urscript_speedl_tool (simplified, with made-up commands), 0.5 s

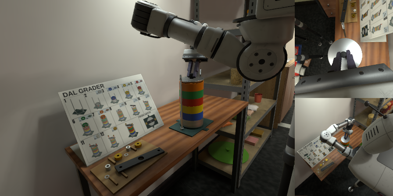R 197 148 774, -30 87 -40, -81 -1 58, 17. Base. Camera 407, -3 30 95, 100 9 0

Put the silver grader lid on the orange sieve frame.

speedl(in_tool([0.012, 0.000, -0.005, 0.00, 0.10, 0.00]), a=5)
rq_move(254)
set_base([0.000, 0.000, 0.000])
